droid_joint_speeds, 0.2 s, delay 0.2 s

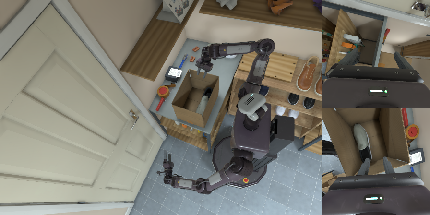R joints 18 131 -2 113 -65 52 -123, 399 -370 1155, 22 27 -94, 91 -39 10, 40. L joints 45 32 -84 35 16 72 -20, 606 178 770, 30 -95 -4, 13 -1 99, 110. Torso joints 688. Base. Camera 199 436 2394, 31 -36 -88, -94 -25 -23

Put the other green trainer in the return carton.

[0.04, 0.02, -0.77, -0.65, -0.01, 0.53, 0.38, 0.64, 0.00, 0.00, 0.00, 0.01, 0.00, 0.00, 0.00, 0.00, 0.001, 0.000, 0.000, 0.00]
